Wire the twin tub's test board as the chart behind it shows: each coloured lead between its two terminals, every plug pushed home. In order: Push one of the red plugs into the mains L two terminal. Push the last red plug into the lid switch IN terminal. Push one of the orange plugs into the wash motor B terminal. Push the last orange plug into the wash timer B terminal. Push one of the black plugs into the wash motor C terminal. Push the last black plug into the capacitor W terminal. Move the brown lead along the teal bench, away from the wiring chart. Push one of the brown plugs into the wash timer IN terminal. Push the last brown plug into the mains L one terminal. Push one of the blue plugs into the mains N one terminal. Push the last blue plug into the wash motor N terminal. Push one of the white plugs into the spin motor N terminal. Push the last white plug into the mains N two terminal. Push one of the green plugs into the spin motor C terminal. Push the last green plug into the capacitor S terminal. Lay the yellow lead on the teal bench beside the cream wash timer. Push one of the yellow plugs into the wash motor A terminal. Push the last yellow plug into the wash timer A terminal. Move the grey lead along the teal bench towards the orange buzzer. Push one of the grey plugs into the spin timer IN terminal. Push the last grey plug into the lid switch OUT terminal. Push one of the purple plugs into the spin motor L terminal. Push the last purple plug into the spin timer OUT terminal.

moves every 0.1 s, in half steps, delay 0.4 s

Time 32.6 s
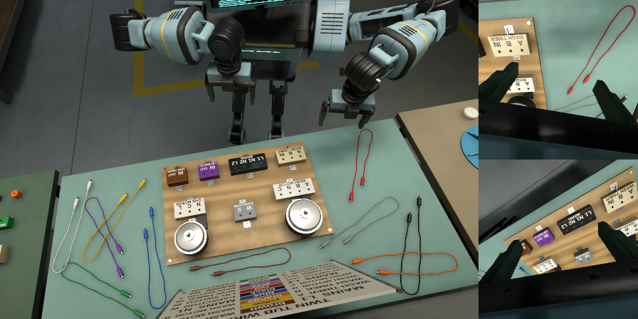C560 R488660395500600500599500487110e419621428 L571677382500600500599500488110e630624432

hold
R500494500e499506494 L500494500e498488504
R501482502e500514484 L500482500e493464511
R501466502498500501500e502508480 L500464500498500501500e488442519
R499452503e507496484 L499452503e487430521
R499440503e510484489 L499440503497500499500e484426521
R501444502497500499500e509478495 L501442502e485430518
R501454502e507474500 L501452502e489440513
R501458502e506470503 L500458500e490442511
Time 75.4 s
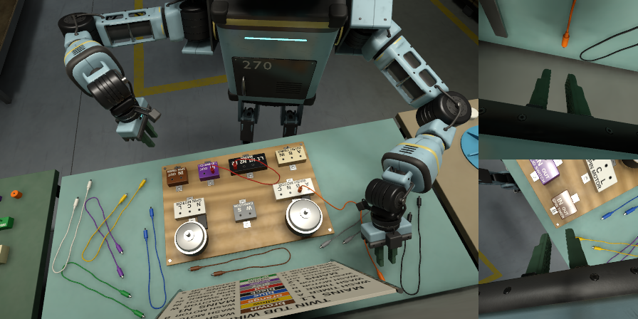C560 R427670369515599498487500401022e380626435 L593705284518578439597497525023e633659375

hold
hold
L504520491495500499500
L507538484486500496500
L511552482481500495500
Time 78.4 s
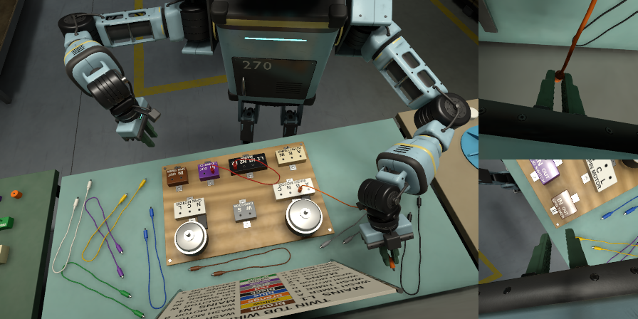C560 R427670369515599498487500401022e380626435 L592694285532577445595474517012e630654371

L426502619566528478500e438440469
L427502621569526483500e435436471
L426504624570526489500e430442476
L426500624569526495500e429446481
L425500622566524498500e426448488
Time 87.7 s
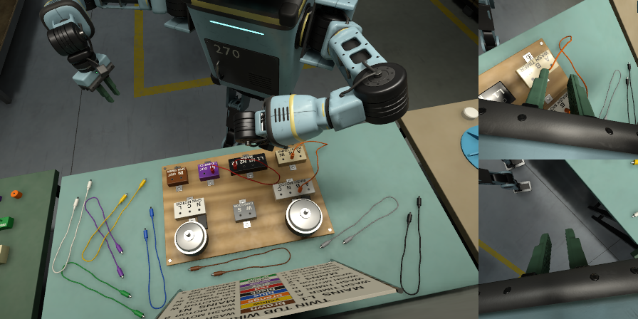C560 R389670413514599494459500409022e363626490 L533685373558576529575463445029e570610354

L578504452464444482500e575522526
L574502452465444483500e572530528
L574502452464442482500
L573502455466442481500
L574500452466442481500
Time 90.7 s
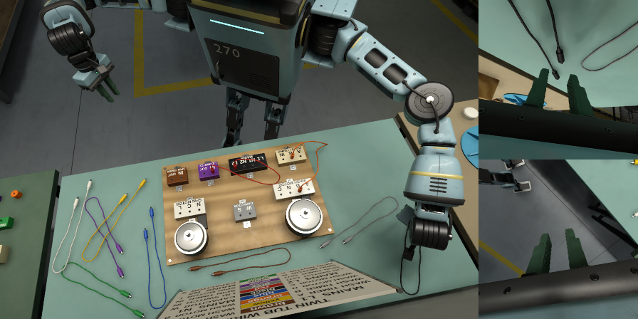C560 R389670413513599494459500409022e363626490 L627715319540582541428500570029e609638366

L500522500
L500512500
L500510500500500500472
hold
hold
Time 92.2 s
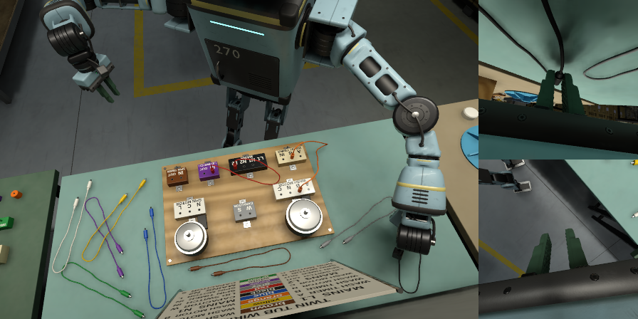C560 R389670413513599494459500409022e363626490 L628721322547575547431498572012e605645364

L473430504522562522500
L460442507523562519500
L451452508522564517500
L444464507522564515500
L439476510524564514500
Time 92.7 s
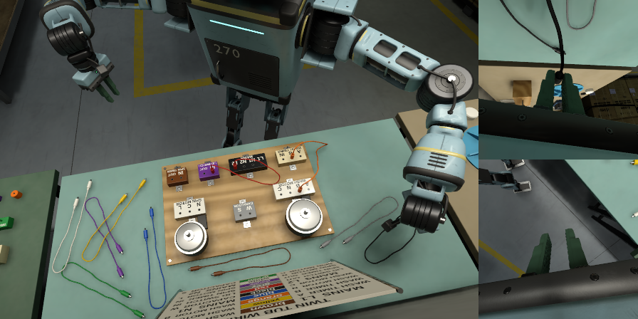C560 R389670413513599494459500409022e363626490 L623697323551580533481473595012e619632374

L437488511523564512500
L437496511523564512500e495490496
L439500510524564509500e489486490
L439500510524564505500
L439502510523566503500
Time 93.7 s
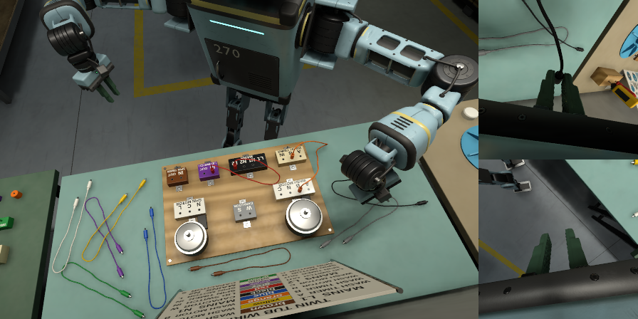C560 R389670413513599494459500409022e363626490 L592687328555583502579447531012e620627376

L441500509523564491500
L441500509523564489500
L439502510525564488500
L439502510524564486500
L439500510523564484500e454482473
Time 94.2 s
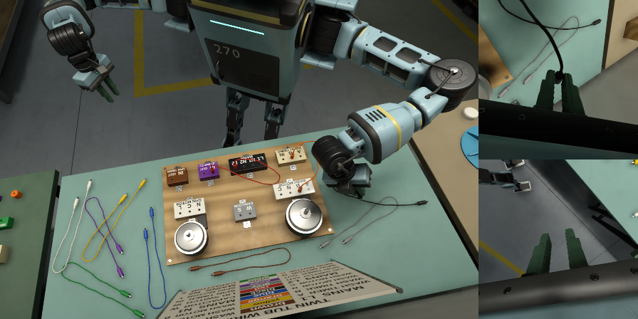C560 R389670413513599494459500409022e363626490 L576687330555582486576444469012e614625370

L437500511521562481500e449480472
L435500512520562479500e442482471
L434500510522562478500
L433502511523562475500
L430502511522560474500
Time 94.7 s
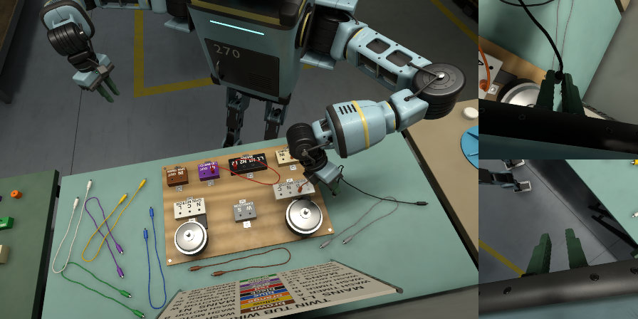C560 R389670413513599494459500409022e363626490 L560687332554579471535449422012e604621363

L426504513521558472500
L425508514520558470500e413486481
L425518514519558468500
L424528512516556468500
L431538512515548470500
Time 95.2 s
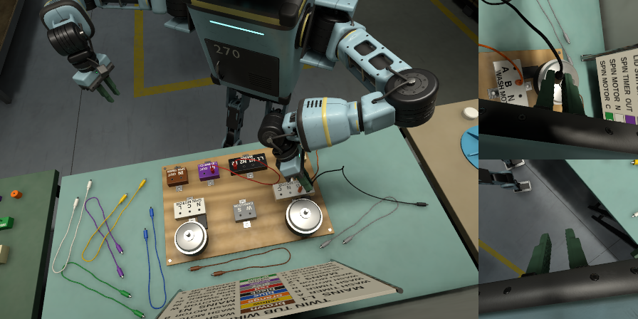C560 R389670413513599494459500409022e363626490 L541687335551575457474466410012e586617356

L441540509513540474500
L456540507509524483500
L467534507503512494500
L483520503
L494508501
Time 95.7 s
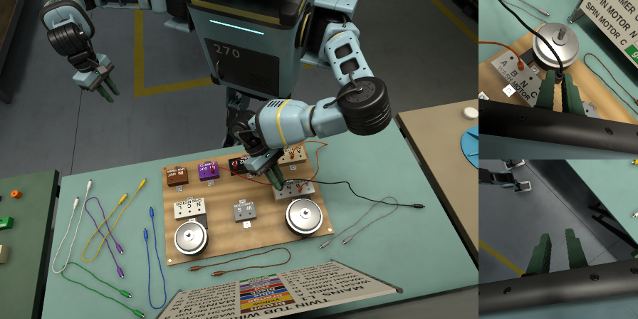C560 R388670413513599494459500409022e363626490 L522694339548568444428494431012e562617352

hold
hold
hold
hold
L502498499
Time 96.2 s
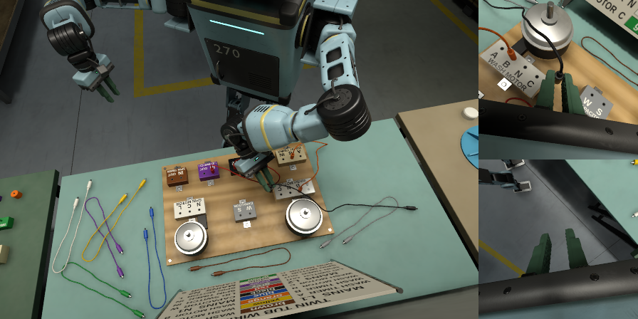C560 R389670413513599494459500409022e363626490 L516700339546567442422499437012e552622351

hold
L502500499
hold
hold
hold
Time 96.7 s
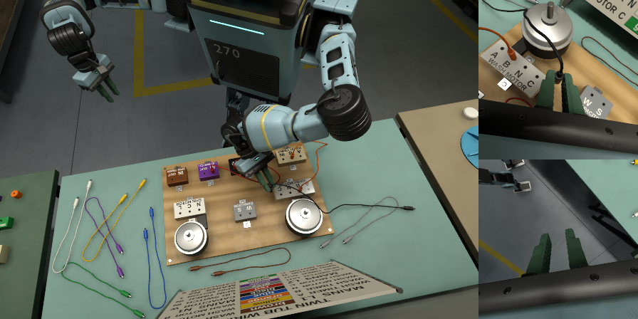C560 R389670413513599494459500409022e363626490 L516700339546567442422499437012e552622351

L524502505501500497500
L545508511502500496500
L547524510503500498500
L536540507503500498500e514516496
L519544505
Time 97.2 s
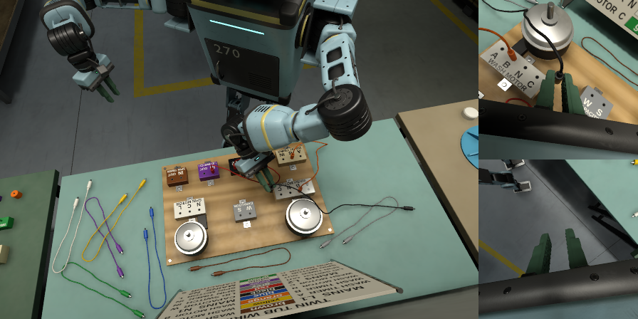C560 R389670413513599494459500409022e363626490 L516700339546567442422499437012e552622351

L505538501
L500528500
L500522500
L501520502
L500518500
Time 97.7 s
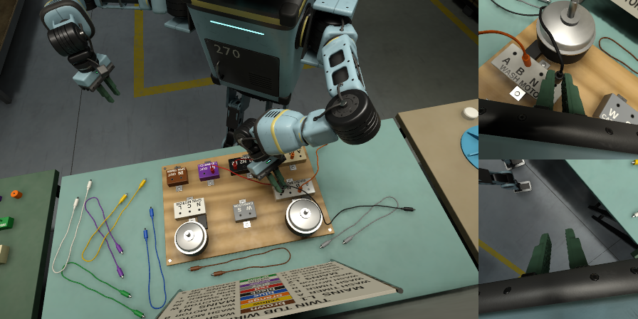C560 R389670413513599494459500409022e363626490 L526708341548567443422503437012e557625350

L500514500
hold
hold
hold
L501512502
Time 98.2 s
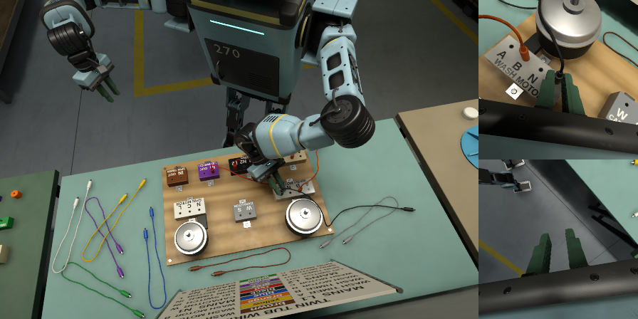C560 R389670413513599494459500409022e363626490 L525713341548567443422502437012e556629350

L500518500
L500522500
L500522500
hold
hold
hold
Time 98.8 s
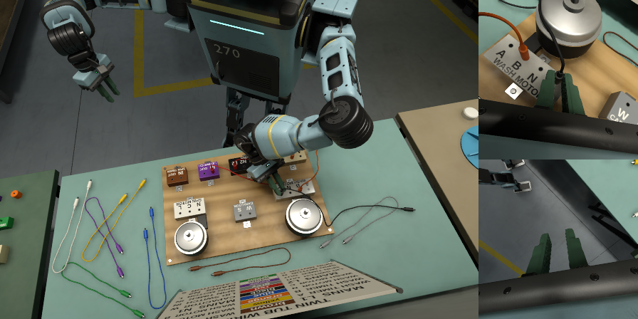C560 R389670413513599494459500409022e363626490 L525714341548566443422502437012e555630350

hold
L500510500
L500502500505500504510
L500500500504500502507
hold
hold
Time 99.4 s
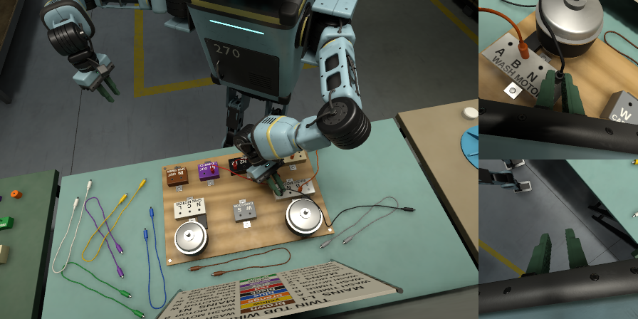C560 R389670413514599494459500409022e363626490 L525715341549565442422502437012e554631350

L498496504
L487480514
L477458527
L472432539e481460507
L479412543499498503504e488446507
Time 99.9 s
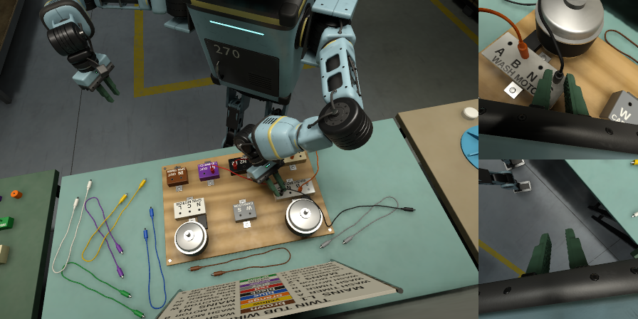C560 R389670413513599494459500409022e363626490 L525714341548567443422502437019e555631350

L510406522493484511500
L549416497487468521500e571436507
L575438482480456530500e593438513
L586466480476448535500e604466516
L583488484474446536500e608496514
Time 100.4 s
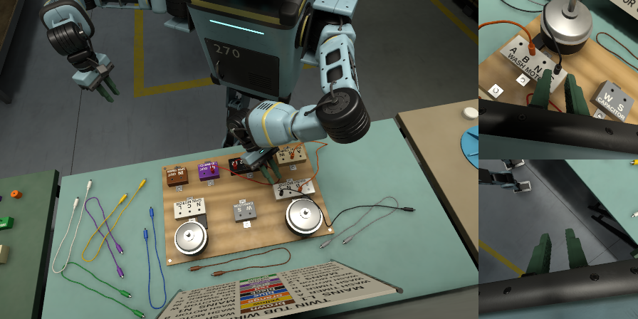C560 R388670413513599494459500409022e363626490 L520700349547567443422501437023e552622351

L578494482474446536500e603508518
L574500485475444533500
L572498484474444531500
L568500486474444531500
L566502487474444531500
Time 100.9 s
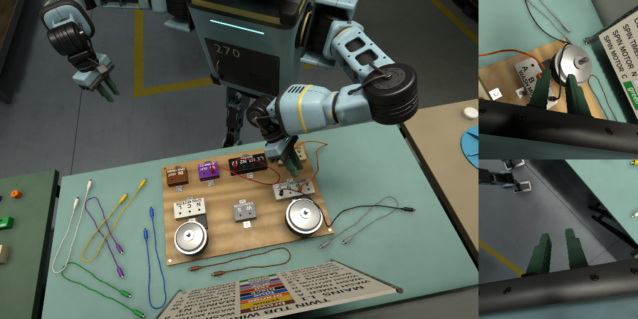C560 R389670413513599494459500409022e363626490 L538686346549571449457469415023e576612355

L565502485473442529500
L565500485472442528500
L564500486471442526500
L562500487473442525500
L561500485473442525500
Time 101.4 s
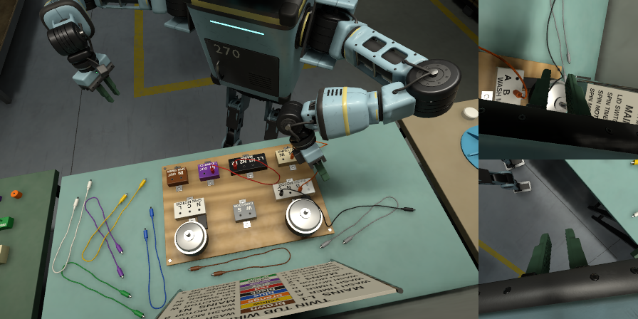C560 R389670413513599494459500409022e363626490 L557686342551575458515444418023e601617362

L562500487472442523500
L564502486472440523500
L564502486473440521500
L564500486472440519500
L564500486472440519500
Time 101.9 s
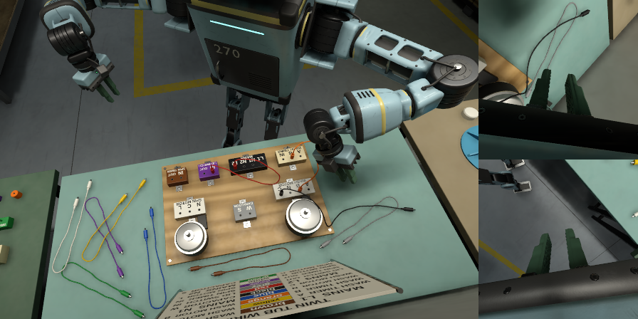C560 R389670413513599494459500409022e363626490 L574687339552578466566438457023e619625374

L565502485472440519500
L565502485471440517500
L568504486471440514500
L568506486471438514500
L570518485471438514500
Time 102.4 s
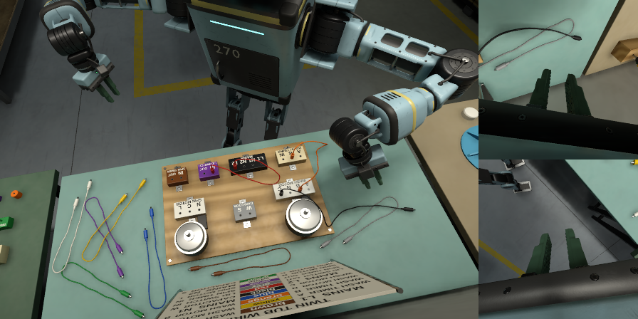C560 R389670413513599494459500409022e363626490 L592687335553581475585450517023e629632386

L568530486472440512500
L562548487471438510500
L556560488473440509500
L543566491476448507500
L533568493480456505500
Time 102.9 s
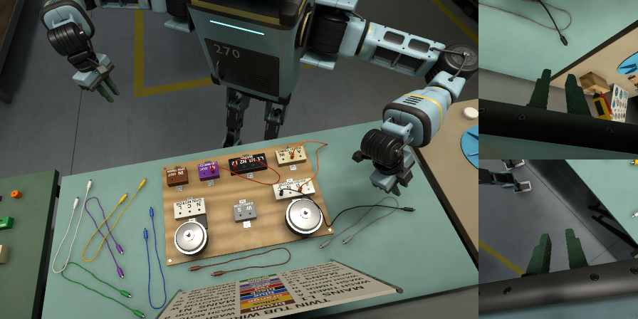C560 R389670413513599494459500409022e363626490 L610689332553583484564473572023e635636395

L523558496486472504500
L517544497
L509524499498498501500
hold
L500500500
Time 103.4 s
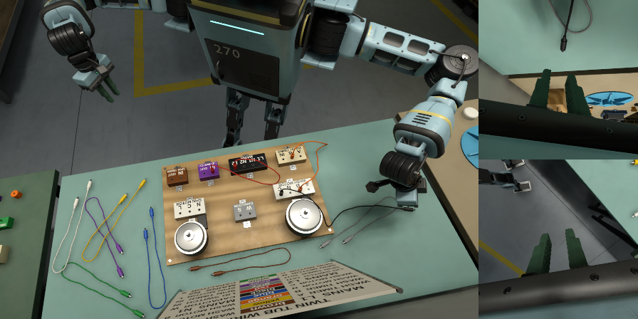C560 R389670413513599494459500409022e363626490 L623705329554584492520497598023e635637395

hold
L502502499
L508518502499498494500
L516538504497498488500
L523550503496496481500
L523554503497496479500
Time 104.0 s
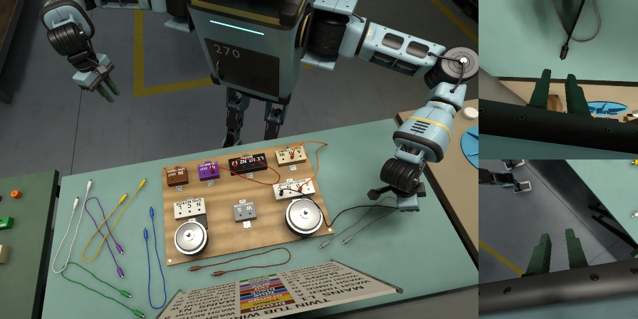C560 R389670413513599494459500409022e363626490 L626711328553584492515500599023e634637394

L515550503498498485500
L505542501499498494500e483516480
L501532502e490514487
L500526504
L500514500
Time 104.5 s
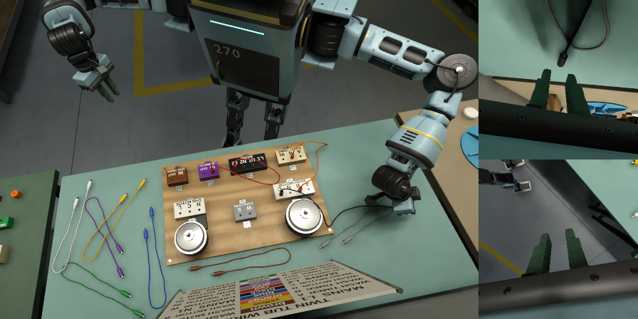C560 R389670413513599494459500409022e363626490 L630720329564577492512500599023e631637388

L499506498500502500477
hold
L500506500501500502500
hold
hold
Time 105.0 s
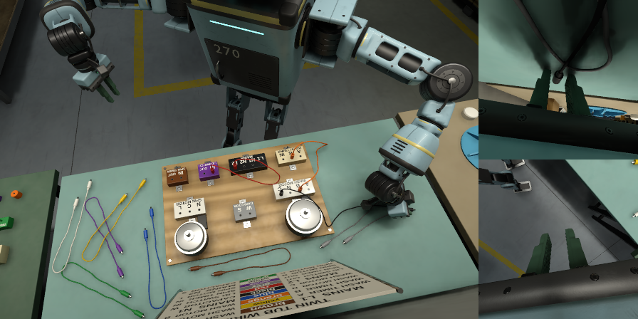C560 R388670413513599494459500409022e363626490 L631727330566574492511500599023e628639385

hold
L496476500
L490444499503504501500
L485406497512524500500
L479388500525544499500
